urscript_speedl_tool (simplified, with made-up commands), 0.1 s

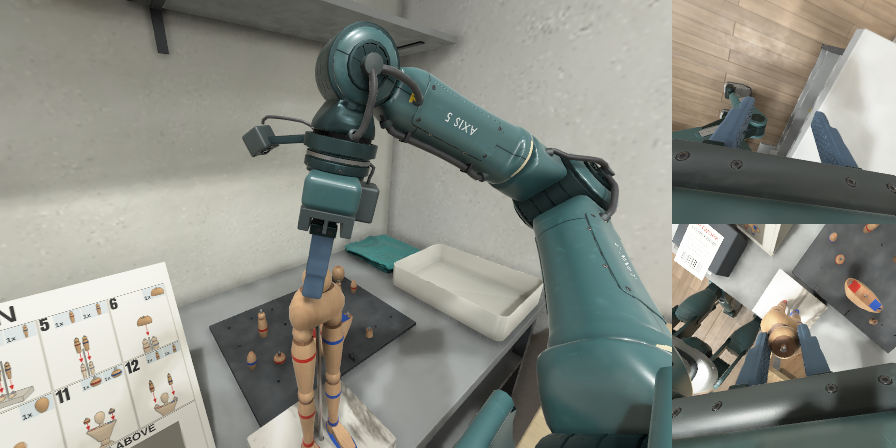R -23 161 271, -19 98 -1, 2 1 100, 32. L -490 360 -305, -1 100 1, -72 -1 69, 66. Base. Head -40 20. Camera 462, 0 34 94, 100 0 0

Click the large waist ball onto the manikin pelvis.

right: speedl(in_tool([0.000, 0.000, 0.000, 0.00, 0.00, 0.00]), a=5)
right: rq_move(156)
left: speedl(in_tool([0.000, 0.000, 0.000, 0.00, 0.00, 0.00]), a=5)
left: rq_move(103)
set_base([0.000, 0.000, 0.00])
set_head([0.00, 0.00])
